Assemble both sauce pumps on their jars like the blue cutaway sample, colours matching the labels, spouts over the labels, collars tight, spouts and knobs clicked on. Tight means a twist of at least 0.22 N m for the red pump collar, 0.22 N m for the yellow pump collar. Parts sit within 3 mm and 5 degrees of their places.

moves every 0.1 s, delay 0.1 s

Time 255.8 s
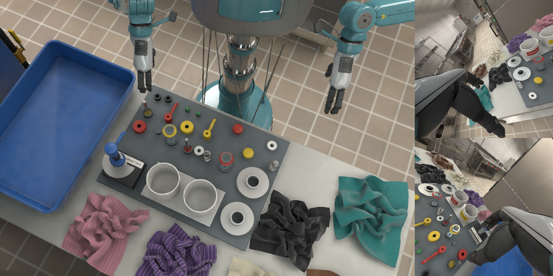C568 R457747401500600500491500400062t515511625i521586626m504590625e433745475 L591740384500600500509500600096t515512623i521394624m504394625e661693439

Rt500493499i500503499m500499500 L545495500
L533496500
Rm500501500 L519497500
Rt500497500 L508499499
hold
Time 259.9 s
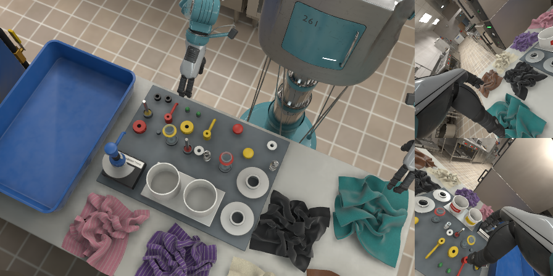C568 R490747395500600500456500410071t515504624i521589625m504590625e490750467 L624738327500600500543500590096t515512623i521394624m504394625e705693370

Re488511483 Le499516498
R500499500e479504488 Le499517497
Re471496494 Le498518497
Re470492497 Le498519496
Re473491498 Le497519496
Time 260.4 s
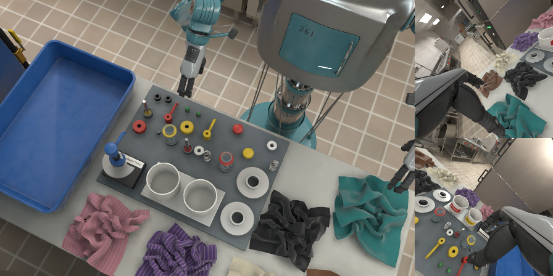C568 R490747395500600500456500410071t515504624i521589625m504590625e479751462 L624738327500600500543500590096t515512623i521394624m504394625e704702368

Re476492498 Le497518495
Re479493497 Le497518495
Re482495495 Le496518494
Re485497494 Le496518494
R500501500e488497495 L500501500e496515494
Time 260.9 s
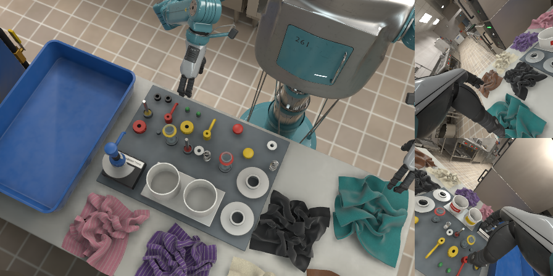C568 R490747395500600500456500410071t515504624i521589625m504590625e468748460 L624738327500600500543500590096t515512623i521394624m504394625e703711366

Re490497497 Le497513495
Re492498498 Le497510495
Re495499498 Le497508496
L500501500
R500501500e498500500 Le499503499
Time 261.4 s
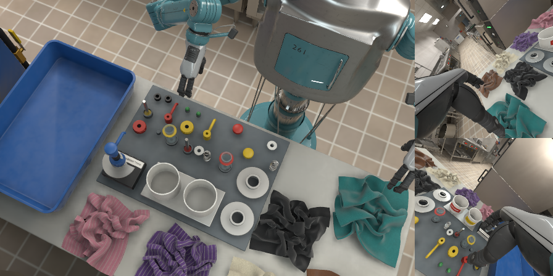C568 R490747395500600500456500410071t515504624i521589625m504590625e465747458 L624738327500600500543500590096t515512623i521394624m504394625e701716364

hold
hold
hold
hold
hold
Rt500499500i500502500m500501500
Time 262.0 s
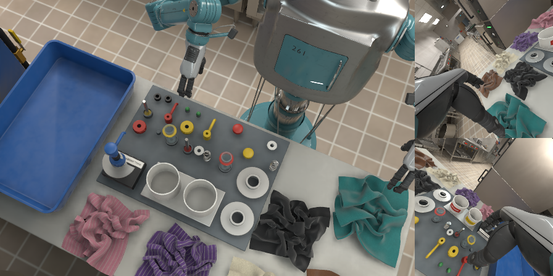C568 R490747395500600500456500410071t515504624i521589625m504590625e464747458 L624738327500600500543500590096t515512623i521394624m504394625e701717364

Rt500494501i501508501m500505501
Rt500489500i502512501m501510501
Rt500487499i502510500m502514500
Rt500490498i502507499m502512499
Ri501505499
hold
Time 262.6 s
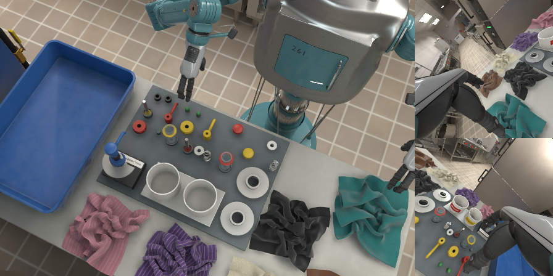C568 R490747395500600500456500410096t515489623i524604625m506605626e464747458 L624738327500600500543500590096t515512623i521394624m504394625e701717364

hold
R506507493500499500500t500502501i500496501m500498500e500499498
R513515485500498500500t500507501i500489501m500492500e499497495
R520523476500496500500t500512501i500485501m500488500e500496490
R525529469500495500500t500513501i500489500m500488500e501497484
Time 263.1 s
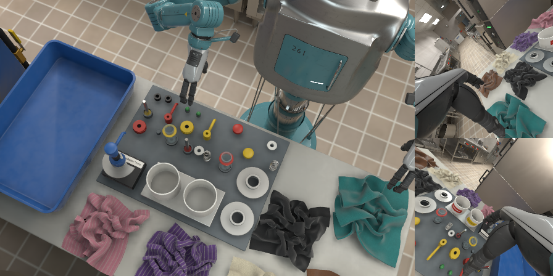C568 R493751391500600500458500409093t515491624i524597626m506601625e464746456 L624738327500600500543500590096t515512623i521394624m504394625e701717364

R529533466499495500500t500510501i500496500m500495500e504500479
R530534466499495500500i500498500m500495500e509510474
R530534466499494499500t500496499m500499500
R530534465500494499500t500501500i500495500m500493500
R530534465500494500500t500499499i501500500m500498500
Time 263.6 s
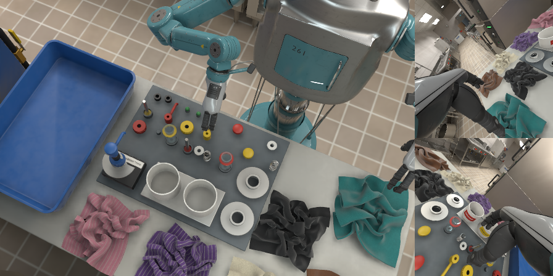C568 R508768373500600501467501406074t515501625i524589625m506592625e470752442 L624738327500600500543500590096t515512623i521394624m504394625e701717364

R531534465499494500500i500501500
R530534466499495500500t500501499
R530534466499495500500t500505501i499498500m500497500
R530534465499494500500t500502500i500501500m500501500
R530535465499494500500i500501500m500501500
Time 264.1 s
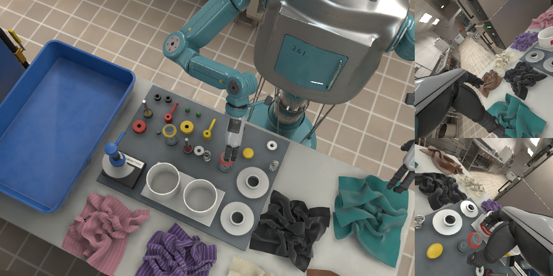C568 R523786355500600501477501403069t515505625i523588625m506588625e483762428 L624738327500600500543500590096t515512623i521394624m504394625e701717364

R529534466499495499500
R528532469499495499500
R522526475499496500500
R515518482499497500500
R508510491
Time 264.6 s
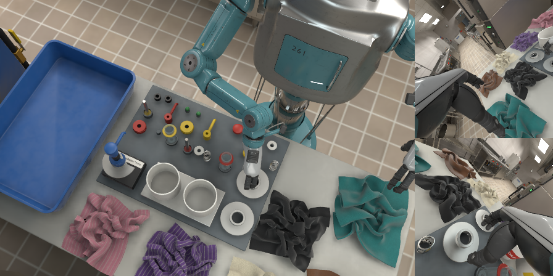C568 R536802340499600500485500401071t515504624i524590625m506590625e495766420 L624738327500600500543500590096t515512623i521394624m504394625e701717364

R503504497
hold
hold
R502507501
R503515502
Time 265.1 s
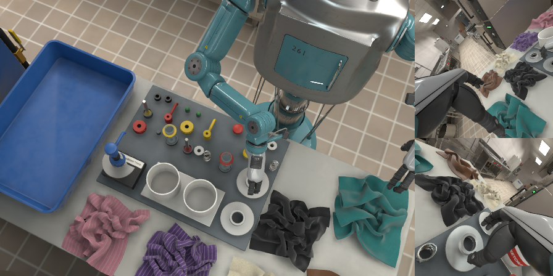C568 R538804338500600500486500401071t515504624i524590625m506590625e496767420 L624738327500600500543500590096t515512623i521394624m504394625e701717364

R503521502
R501522501
R500521501
R500517500
R500510500
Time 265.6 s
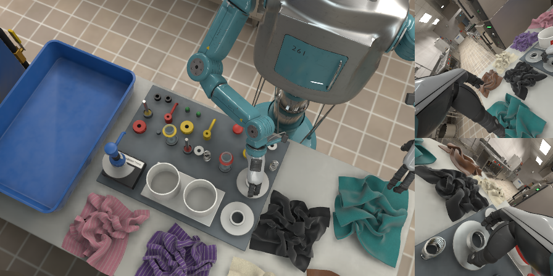C568 R539814339500600500486500401071t515504624i524590625m506590625e498771422 L624738327500600500543500590096t515512623i521394624m504394625e701717364

hold
hold
hold
Rt500506500i500495500m500494500
Rt500512500i500489500m500489500
Rt500513500i500488500m500488500
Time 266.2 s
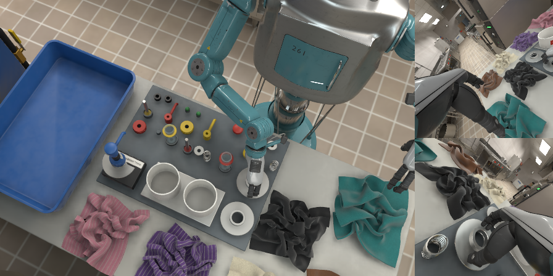C568 R539815339500600499486499401063t515507624i524585625m506586625e498771422 L624738327500600500543500590096t515512623i521394624m504394625e701717364

Rt500512500i500488500m500488500
R500503500t500511500i500488500m500488500
Rt500510500i500501500m500501500
Rt501503499i500498499m500498499
Rt501515498i499493499m500494498
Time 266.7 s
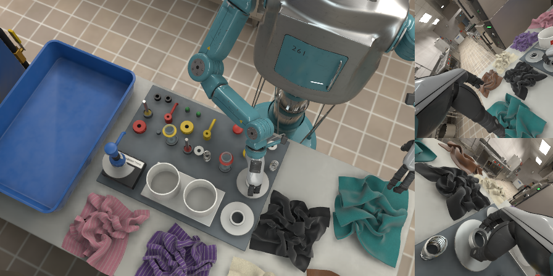C568 R539815339500600500486500401047t514516625i524577626m506578625e498771422 L624738327500600500543500590096t515512623i521394624m504394625e701717364

Rt502523495i498485497m500486496
Rt503527494i498484497m500485496
R499497501t503529493i498483497m500484496
R498487501
R495472498500500500500
R489460495
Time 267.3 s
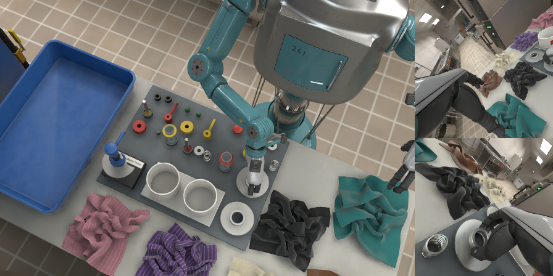C568 R538812339500600500486500401043t515516624i524574626m506575625e497769421 L624738327500600500543500590096t515512623i521394624m504394625e701717364

R482454493
R475453491
R469457488e482475492
R462464486 L500500500
R456473484
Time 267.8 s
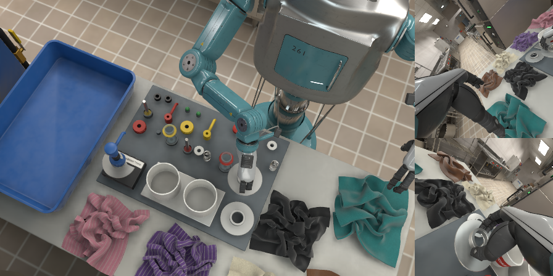C568 R526790334500600500486500401043t515516625i524574626m506575625e489758417 L624738327500600500543500590096t515512623i521394624m504394625e701717364

R452482482
R451488481
R451491482500500500500
R458494484
R468496488
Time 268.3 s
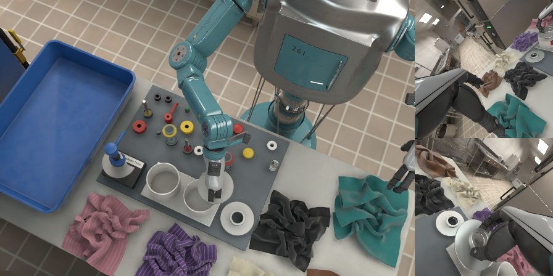C568 R501782325500600501486501401043t515516625i524574626m506575625e484750417 L624738327500600500543500590096t515512623i521394624m504394625e701717364

R481498493
R492499498
hold
R500499500
hold
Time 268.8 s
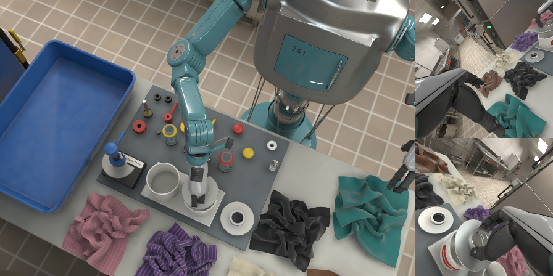C568 R494782323500600500486500401043t515516625i524574626m506575625e484749416 L624738327500600500543500590096t515512623i521394624m504394625e701717364

R500503499
R501510499
R501516499
R501518499
R501516499
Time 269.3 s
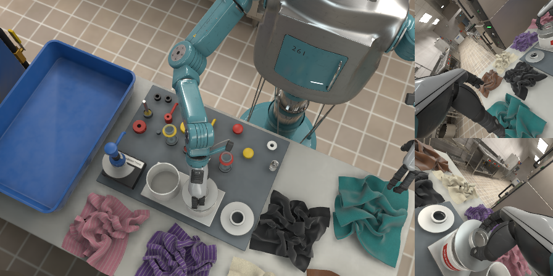C568 R494788322500600500486500401043t515516625i524574626m506575625e485751416 L624738327500600500543500590096t515512623i521394624m504394625e701717364

R500513500
R500510500
R500509500
R500507500
hold
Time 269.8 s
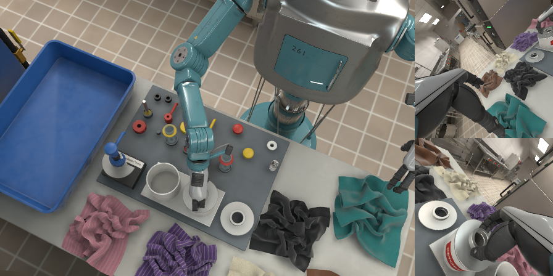C568 R494793322500600500486500401043t515516625i524574626m506575625e486753417 L624738327500600500543500590096t515512623i521394624m504394625e701717364

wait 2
R500502501t501516497i499493498m500493498
Rt500501500i500500501m500499500
Rt500499500i500501500m500501500
Rt500498500i500501500m500501500
Rt500498500i500502500m500502500
Rt500498500i500503500m500502500
Rt500493500i500510500m500509500
Rt500490500i499517499m500516500
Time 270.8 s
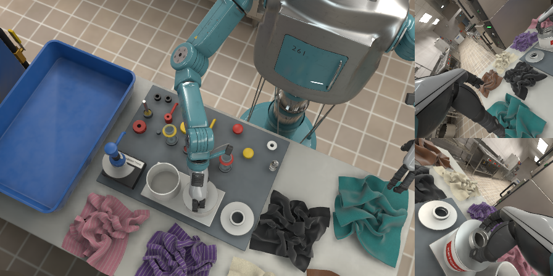C568 R494793322500600500486500401053t515512625i524579626m506580625e486754417 L624738327500600500543500590096t515512623i521394624m504394625e701717364

Ri499517499m500516499
Rt500496500m500513499
Ri501500500m500508499
Ri501496500m500504500
Ri500498501m500500501
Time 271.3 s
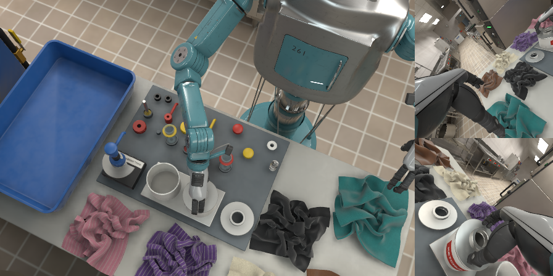C568 R494794322500600500486500401076t515504625i524592625m506597624e486754417 L624738327500600500543500590096t515512623i521394624m504394625e701717364

Rt501506500i500497501m500494501
Rt501513500i499494501m500491501
R500501500t501519499i499491500m500488500
Ri500491500m500490500
Rt500509499m500492500
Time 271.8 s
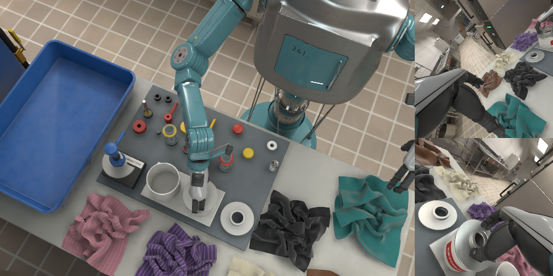C568 R494793322500600500486500401054t516517624i523585626m506586625e486754417 L624738327500600500543500590096t515512623i521394624m504394625e701717364

R500497499t500506499i500494499m500495500
R501488498t500503500
R507479495m500498500
R516476492t500489500i501505500m500504500
R527487488t500484500i501511500m500509500
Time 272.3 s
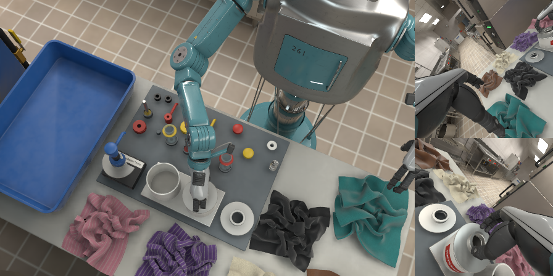C568 R497787321500600500486500401048t515517625i523580625m506582625e486751415 L624738327500600500543500590096t515512623i521394624m504394625e701717364

R537501484t500486500m500508500e519496481
R541516482
R538526483t500498500
R534534486
R530536487
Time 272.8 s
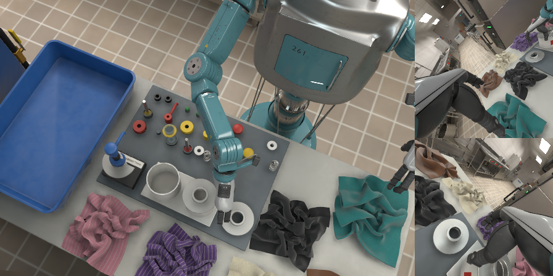C568 R516796312500600501486501401071t515504625i524590625m506589625e499753406 L624738327500600500543500590096t515512623i521394624m504394625e701717364

R524533490
R517525493
R510516496
R504507498
hold
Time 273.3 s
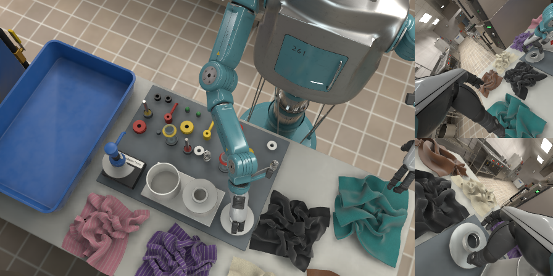C568 R524807309500600501486501401071t515503625i524590625m506589625e508755403 L624738327500600500543500590096t515512623i521394624m504394625e701717364

hold
R500509500
R500518500
R500521500
R500518500
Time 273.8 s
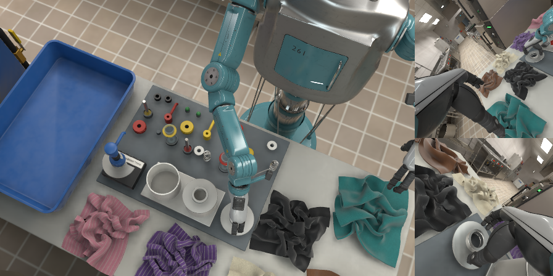C568 R524813308500600500486501401071t515503625i524590625m506589625e510757403 L624738327500600500543500590096t515512623i521394624m504394625e701717364

R500512500
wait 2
R499502500500500500500m500501501
hold
Rt500502500i500496501m500498501
Rt500508500i500490500m500492500
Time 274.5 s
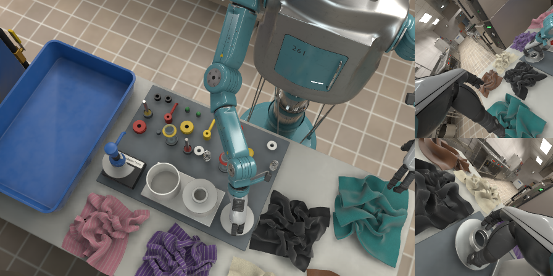C568 R524815308500600499486499401071t515503625i524590625m506588625e511758403 L624738327500600500543500590096t515512623i521394624m504394625e701717364

Rt500511500i500487500m500488500
Rt500511500i500488500m500488500
R499502501t500511500i500488500m500488500
Rt500511500i499500500m500499500
Rt500510500m500501500
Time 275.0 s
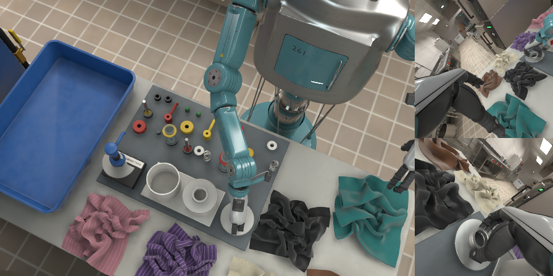C568 R524815308500600500486500401046t515515625i525575626m506577626e512757403 L624738327500600500543500590096t515512623i521394624m504394625e701717364

Rt500504499i499496499m500497499
Rt501513497i499487498m500489497
Rt502523495i499482497m499483496
R499500501t502526494i498483497m499484496
R499491502t502528493i498483496m499484495
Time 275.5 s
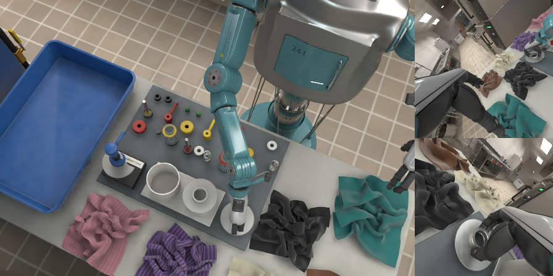C568 R524815308500600500486500401044t515516624i524574625m506576625e511757403 L624738326500600500543500590096t515512623i521394624m504394625e701717364

R499478502t502529493m500485496
R498461500i498484497
R496451502e481485499
R492445503e479481499
R487446506e479481500
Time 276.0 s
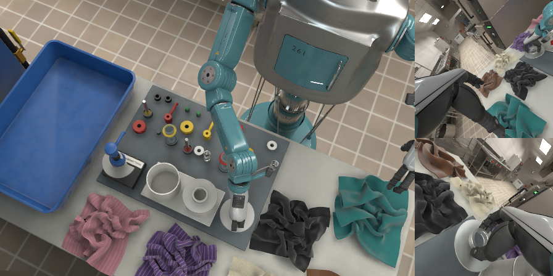C568 R523799309500600500486500401043t515516624i524573626m506575625e504752403 L624738327500600500543500590096t515512623i521394624m504394625e701717364

R476454511
R464466517
R454480521
R450490523
R448497524
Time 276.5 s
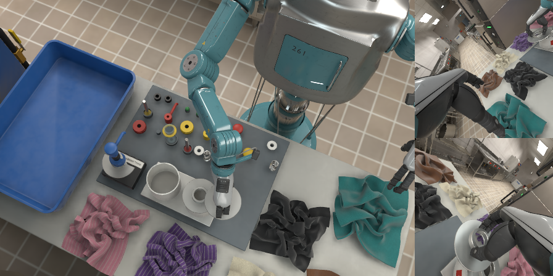C568 R506781317500600500486500401043t515516624i524573626m506575625e489749411 L624738327500600500543500590096t515512623i521394624m504394625e701717364

R448499524
R449500524
R449499524e476495527
R450500523e478494526
R452500522
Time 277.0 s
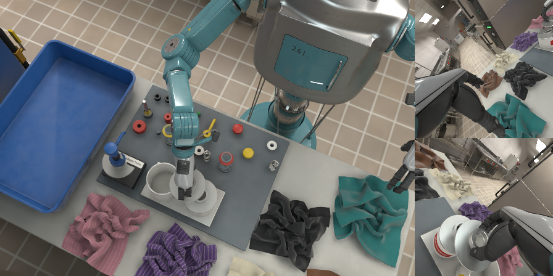C568 R479781330500600500486500401043t515516624i524573626m506575625e476748426 L624738327500600500543500590096t515512623i521394624m504394625e701717364

R462502518
R473501512
R487501506
R496500502
hold
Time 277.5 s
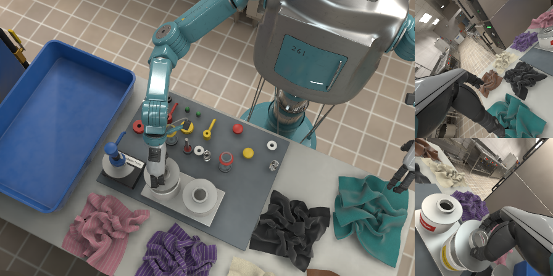C568 R464782337500600500486500401043t515516624i524573626m506575625e472747431 L624738327500600500543500590096t515512623i521394624m504394625e701717364

hold
R500507500
R500514499
R500518498
R500516498
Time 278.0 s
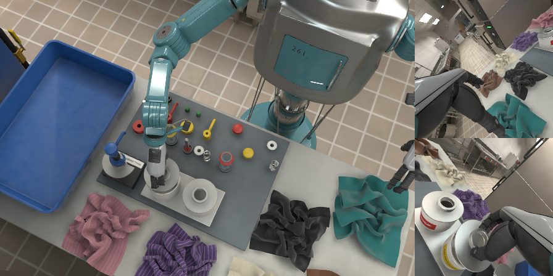C568 R464786336500600500486500401043t515516624i524573626m506575625e473749431 L624738327500600500543500590096t515512623i521394624m504394625e701717364

R501514499
R500511500
R500509500
R500508500
R501505500
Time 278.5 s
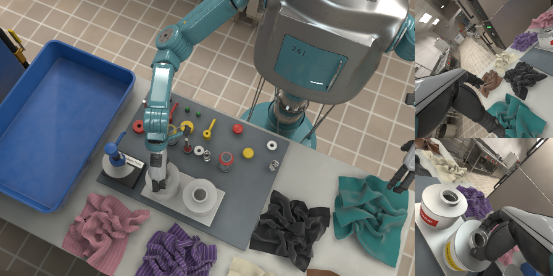C568 R464793336500600500486500401043t515516624i524573626m506575625e474751431 L624738327500600500543500590096t515512623i521394624m504394625e701717364

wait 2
R500502500t501523495i499489497m500489497
Rt500508499i500496499m500496499
Rt500499500i500501500m500501500
Rt500499500i500501500m500501500
Rt500499500i500502500m500502500
Rt500498500i500503500m500503500
Rt500495500i499507500m500506500
Rt500493500i499512500m500510500
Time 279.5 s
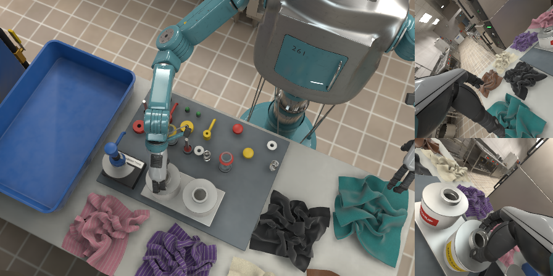C568 R464793336500600500486500401049t515513624i524576625m506578625e474752431 L624738327500600500543500590096t515512623i521394624m504394625e701717364

Rt501493500i499512500m500510500
Rt501497500m500508500
R500500501t500501500i500504499m500505500
R501492501m500501500
R503482501t500508500i500496500m500495500
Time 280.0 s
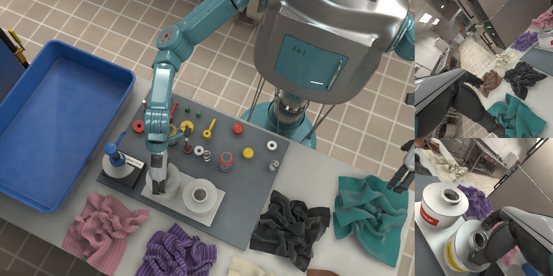C568 R465793336500600500486500401067t515507624i523589625m506589625e474751431 L624738327500600500543500590096t515512623i521394624m504394625e701717364

R511477504t501515499i500492500m500491499
R523479508t501519498i500489501m500489499
R536488513t500495500i501499500m500501500
R545496516
R548501518
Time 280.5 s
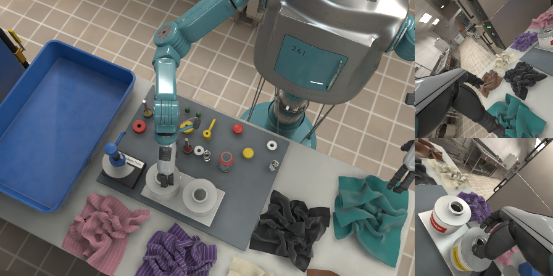C568 R476785340500600500486500401049t516518624i524582625m506581625e472752435 L624738327500600500543500590096t515512623i521394624m504394625e701717364

R549502517
R550503517e504508503
R550503517
R548504517
R544504516
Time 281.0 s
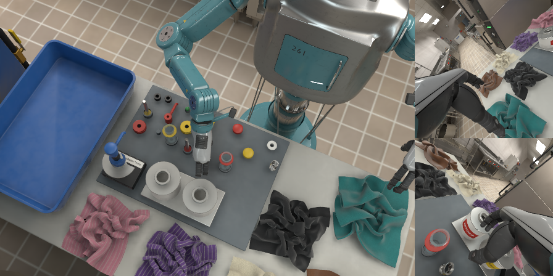C568 R502786349500600500486500401060t515509624i524584625m506584625e475757437 L624738327500600500543500590096t515512623i521394624m504394625e701717364

R535504512
R524504508
R513502504
R504501502
hold
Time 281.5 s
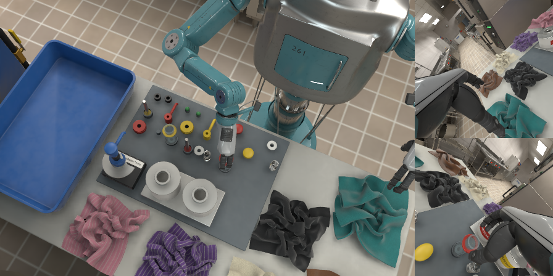C568 R516787354500600500486500401060t515509624i524584625m506584625e478760435 L624738327500600500543500590096t515512623i521394624m504394625e701717364

hold
hold
R499509500t500503500i500497500m500498500
R499517500t500505500i500495500m500495500
R499520500
R499517500t500506500i499497500
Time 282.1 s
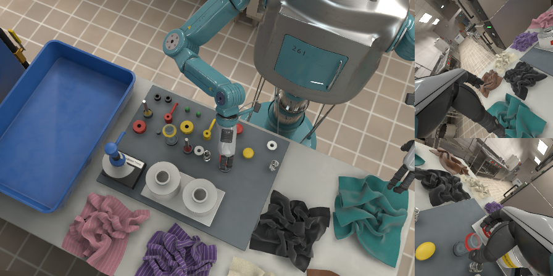C568 R515792354500600500486500401054t515512624i524581625m506581625e479762437 L624738327500600500543500590096t515512623i521394624m504394625e701717364

R500511500t500501500i500499500
Rt500505500i500497500m500498500
Rt500499500i500499500m500500501
Ri500500501
Rt500502500i500498500m500498500
Rt500508500i500491500m500492500
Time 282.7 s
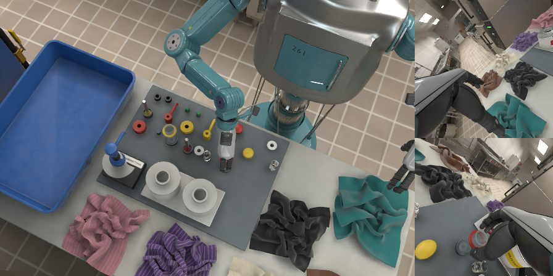C568 R515795354500600500486500401048t515515624i524578626m506579626e479763438 L624738327500600500543500590096t515512623i521394624m504394625e701717364

Rt500512500i500487500m500488500
Rt500511500i500488500m500488500
Rt500502499i500499499m500498499
Rt500506499i499499499m500500499
R500499500t501509498i499498499m500499499
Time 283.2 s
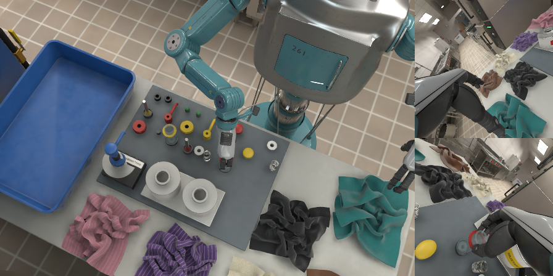C568 R515795354500600500486500401031t515524624i524569625m506570625e479763438 L624738327500600500543500590096t515512623i521394624m504394625e701717364

R500491500i499496499m500497499
R499479498t501509498i499494499m500495499
R495466492i499493499m500494498
R490456485
R485453478t501510498
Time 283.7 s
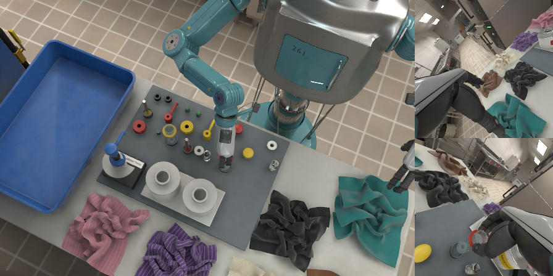C568 R513783351500600500486500401030t515524624i524569626m506569625e478758433 L624738327500600500543500590096t515512623i521394624m504394625e701717364

R482454473e497471474
R479457469m500496499
R477462465
R474474460
R472486458
